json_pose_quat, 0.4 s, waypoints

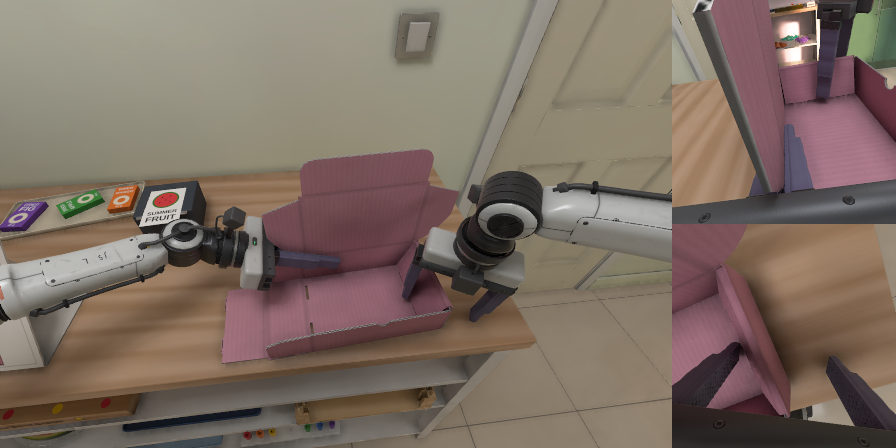R 453 -151 25, 12 4 -99, -25 -97 -7, 111. L 509 52 50, 26 -89 -38, -96 -28 -1, 3. Base. Head 6 45. Camera 151 8 504, 71 7 -70, 10 -99 0
{"right": {"position": [0.453, -0.151, 0.025], "rotation": [0.026, -0.990, 0.129, -0.055], "gripper": 0.111}, "left": {"position": [0.509, 0.052, 0.050], "rotation": [0.330, 0.662, -0.502, 0.448], "gripper": 0.003}, "base": [0.000, 0.000, 0.000], "head": [0.100, 0.781]}

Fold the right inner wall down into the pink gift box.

{"right": {"position": [0.472, -0.158, 0.024], "rotation": [0.014, -0.988, -0.132, -0.085], "gripper": 0.110}, "left": {"rotation": [0.327, 0.663, -0.505, 0.446], "gripper": 0.000}}
